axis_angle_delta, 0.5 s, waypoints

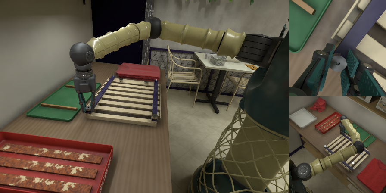R 739 -610 65, 0 0 -100, -87 50 0, 23. Base. Camera 971 -38 457, -62 -61 -49, -73 68 8

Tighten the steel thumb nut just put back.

position: 0.0 -0.1 0.1; rotation: 0.02 0.00 1.00 5.5; gripper: 3.6
base: 0.0 0.0 0.0
